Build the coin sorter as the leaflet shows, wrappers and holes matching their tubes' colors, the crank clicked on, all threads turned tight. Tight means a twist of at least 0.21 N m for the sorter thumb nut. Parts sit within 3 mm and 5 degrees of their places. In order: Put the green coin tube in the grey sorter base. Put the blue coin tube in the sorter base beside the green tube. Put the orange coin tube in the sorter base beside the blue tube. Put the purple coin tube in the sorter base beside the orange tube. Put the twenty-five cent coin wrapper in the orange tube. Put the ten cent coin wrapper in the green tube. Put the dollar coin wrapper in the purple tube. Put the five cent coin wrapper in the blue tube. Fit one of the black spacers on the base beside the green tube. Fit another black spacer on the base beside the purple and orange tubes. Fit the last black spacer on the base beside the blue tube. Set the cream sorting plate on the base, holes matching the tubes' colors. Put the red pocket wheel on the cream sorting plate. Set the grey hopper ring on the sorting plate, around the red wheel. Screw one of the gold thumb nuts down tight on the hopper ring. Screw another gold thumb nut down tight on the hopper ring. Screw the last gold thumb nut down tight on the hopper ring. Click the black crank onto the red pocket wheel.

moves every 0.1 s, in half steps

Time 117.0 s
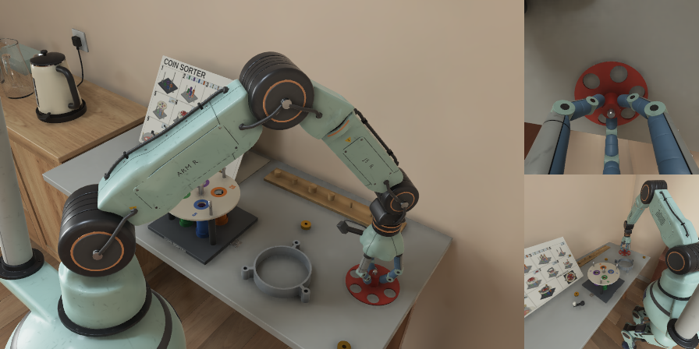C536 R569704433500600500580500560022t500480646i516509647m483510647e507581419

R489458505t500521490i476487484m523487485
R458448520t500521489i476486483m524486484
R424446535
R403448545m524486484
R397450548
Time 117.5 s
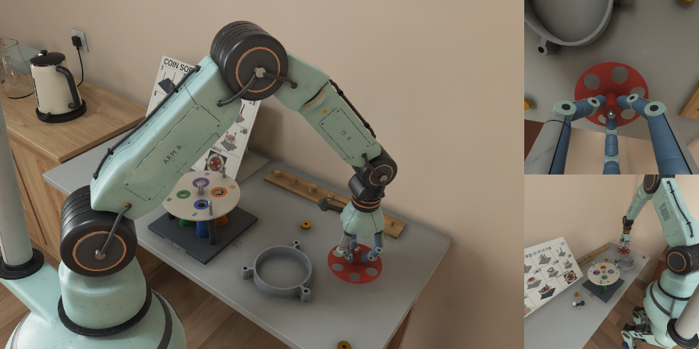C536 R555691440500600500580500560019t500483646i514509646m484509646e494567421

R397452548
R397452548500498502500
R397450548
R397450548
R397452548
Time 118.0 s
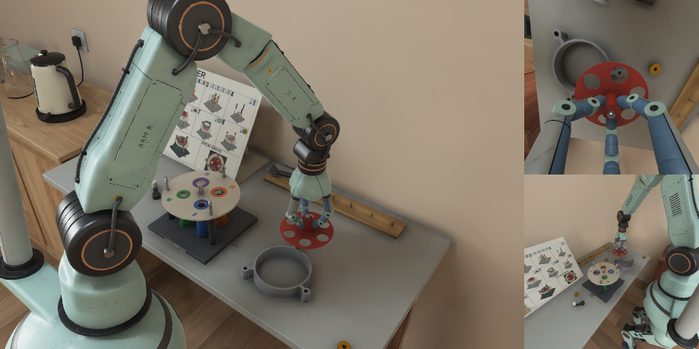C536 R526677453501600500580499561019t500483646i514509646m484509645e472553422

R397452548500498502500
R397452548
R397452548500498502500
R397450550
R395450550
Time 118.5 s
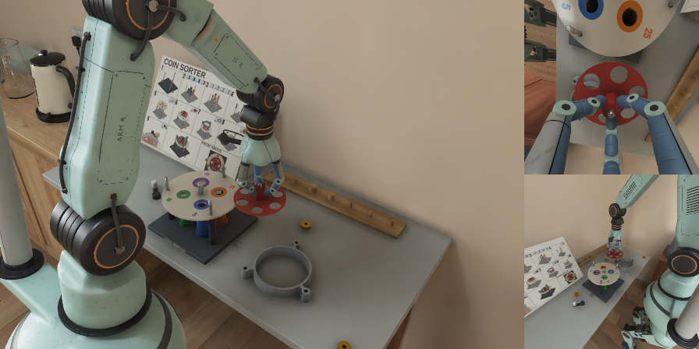C536 R498664466501600500579499562019t500483646i514508646m484509646e454545416

R395450550
R395452550500498502500
R399460549
R403476547
R424512537
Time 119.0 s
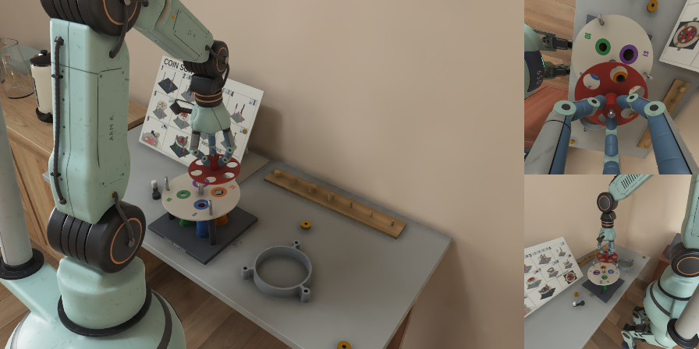C536 R471653478501600500578499562019t500483646i514508646m484509646e445542411

R447548527
R472560515
R491550505
R498528500
hold
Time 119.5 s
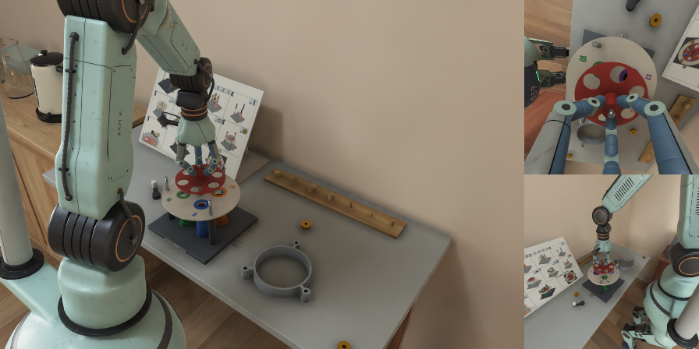C536 R463665482500600500578500562019t500483646i514508646m484509645e446545419

hold
hold
R500510502
R498520502502500500500
R498522500
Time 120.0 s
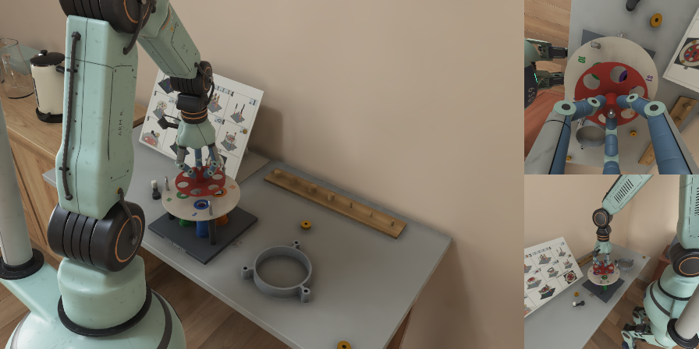C536 R463667482500600500578500562019t500483646i514508646m484509646e447545421

R500518500
R500524500
R500532500
R500532500
R500524500
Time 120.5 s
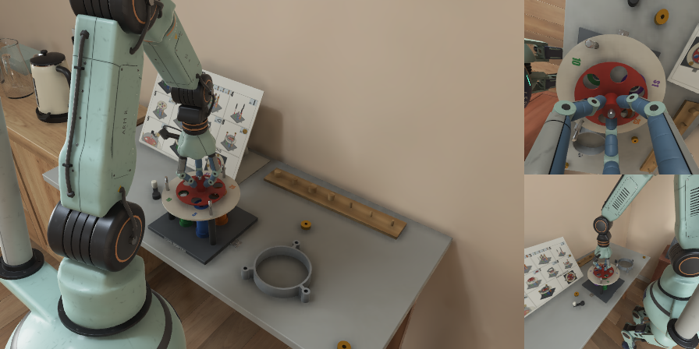C536 R463674482500600501578500562019t500483646i514508646m484509645e448547426

R500512500
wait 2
Rt500515493i481490489m519490489
Rt500505498i493496497m507496497
Rt500499500i501500500m499500500
R500500500t500497500i503501500m497501500
Rt500495500i504502500m496502500
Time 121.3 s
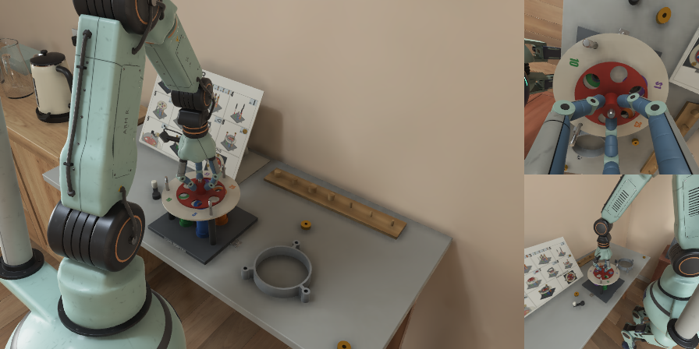C536 R463676482500600501578499562023t500481646i516509646m482510646e449547427

Rt500482500i516510500m485509500
Rt500471500i526515500m476515500
Rt500465500i532519500m469518500
Rt500464500i533519500m467519500
Rt500467501i531518500m473516501
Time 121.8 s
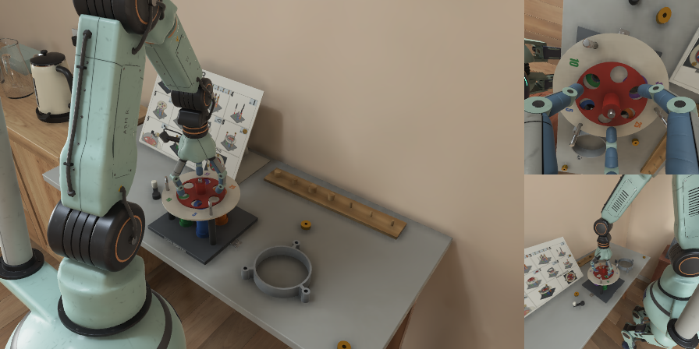C536 R463676482500600501578499562100t500441647i549528647m450529647e449547427

Rt500480500i522513499m479512499
Rt500491500
Rt500495499
Rm499501500
Rt500499499
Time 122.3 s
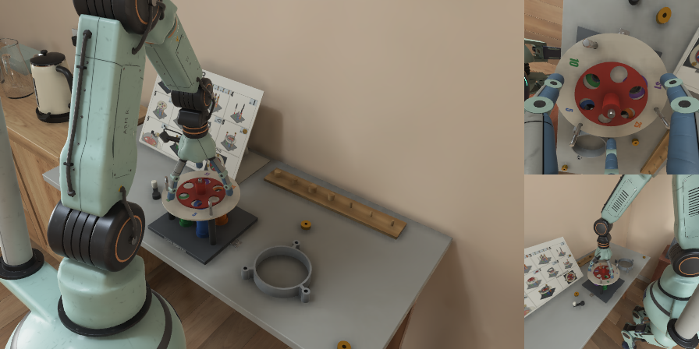C536 R463676482500600501578499562142t500418647i571541646m429541646e449547427

hold
hold
hold
R500498500
R500494500
R500486500
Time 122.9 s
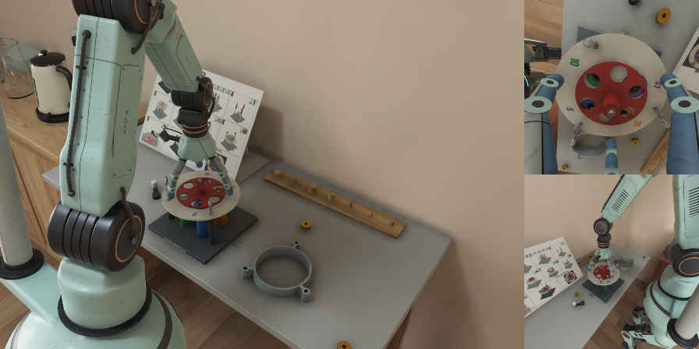C536 R463675482500600501578500562142t500418646i571541646m429541647e449547426

R500470500
R502456498
R511452489
R526458478
R556490455498498500500
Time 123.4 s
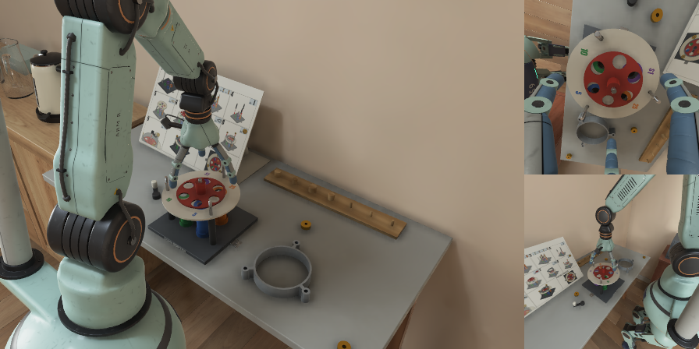C536 R466665480500600501578499562142t500418646i571541646m429541647e446544417

R583524432
R594540421500498500500
R594540421
R594540419498498498500
R594542419498498498500
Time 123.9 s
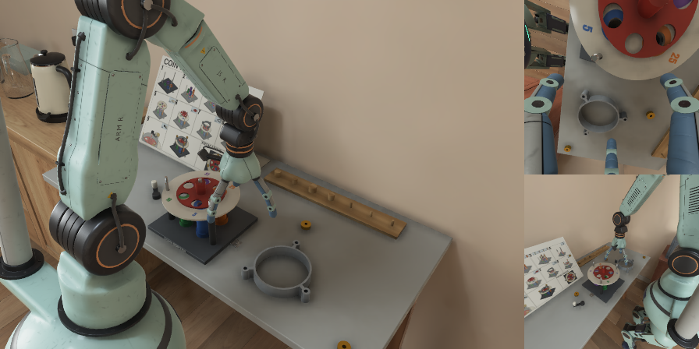C536 R490674460499600501577500564142t500418646i571541646m429541647e453545416

R596542419498498498500
R594544423498498498500
R583554430498498498500
R566564442
R539564466
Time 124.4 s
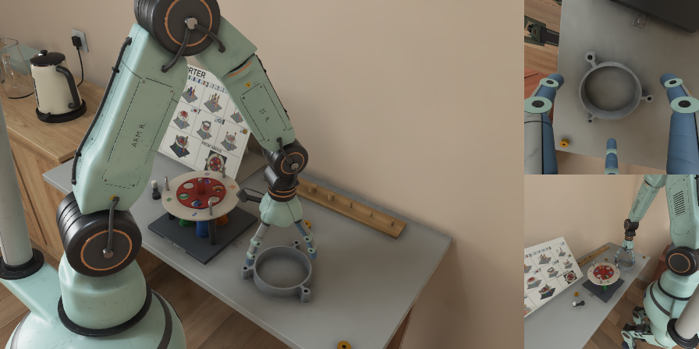C536 R514689439499600500576500565142t500418646i571541646m429541647e471552419

R517554486
R504532496
hold
hold
hold
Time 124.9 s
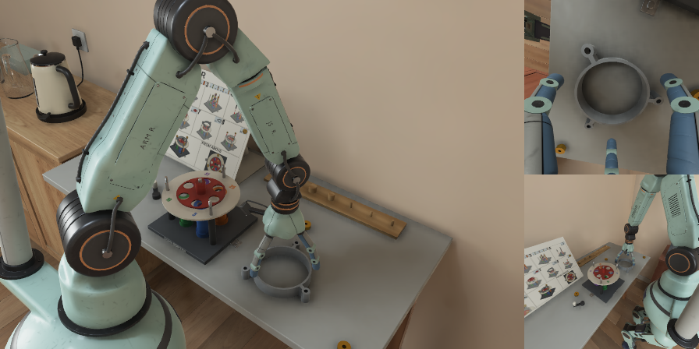C536 R515695439500600500576500565142t500418646i571541646m429541647e477555422

R504514500
R506526503
R506534503
R502534502
R500534500
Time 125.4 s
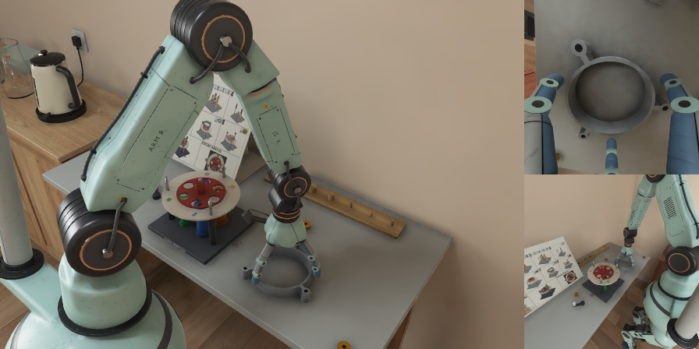C536 R516702439500600500576500565142t500418646i571541646m429541647e482560425

R500528500
R500516500
hold
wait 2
Rt500506500i495497500m504497500
hold
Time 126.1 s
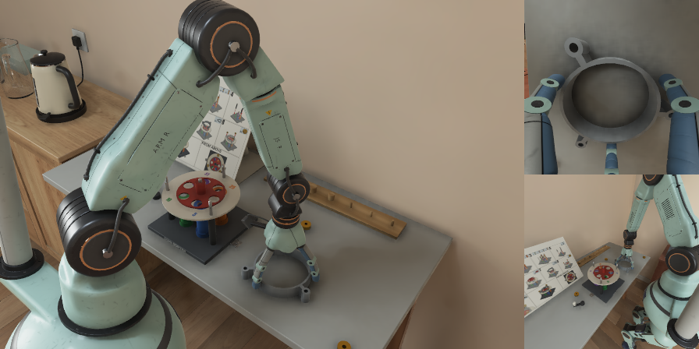C536 R516705439500600500576500565142t500420646i570541647m430540647e485562426

Rt500505500i496497500m504498500
Rt500504500i496497500m504498500
Ri496497500m504498500
Rt500498500i496498500m499500500
Rt500504502i493497502m507496502
Rt500514504i482490504m520489504
Rt500525504i471483503m533482503
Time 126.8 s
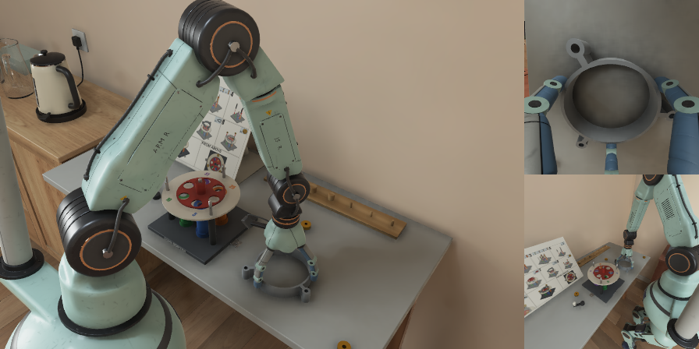C536 R516705439500600500576500565132t500425647i563536647m435537647e485562426

Rt500526503i468481502m534480502
R500500500
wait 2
R500476500
R500448500
R500416500
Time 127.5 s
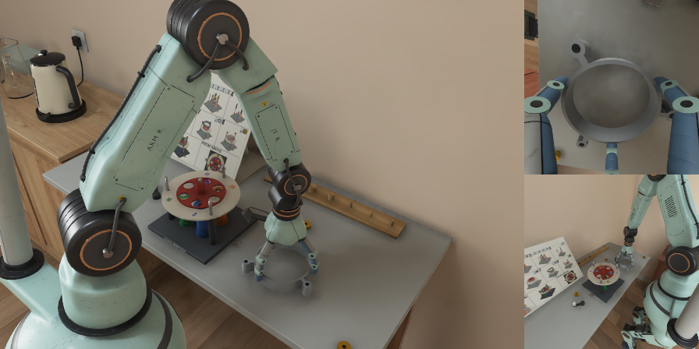C536 R516700439500600500576500565130t500427648i562536647m436537647e481558424

R498392502
R487382511
R472384523500502500500
R448404543500506500500
R428428559500508502500
